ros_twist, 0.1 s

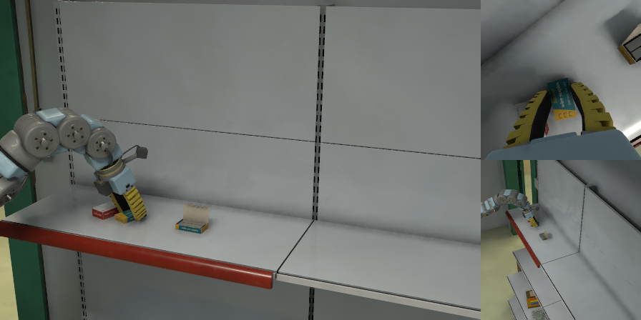R 751 -245 13, 38 -15 -91, -36 -93 0, 36. Base. Camera -401 -983 564, 89 35 -30, 37 -93 0

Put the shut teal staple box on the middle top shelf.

twist: {linear: {x: -0.003, y: 0.001, z: 0.080}, angular: {x: 0.00, y: 0.00, z: 0.00}}
gripper: {position: 0.033}
cmd_vel: {linear: {x: 0.000, y: 0.000}, angular: {z: 0.00}}
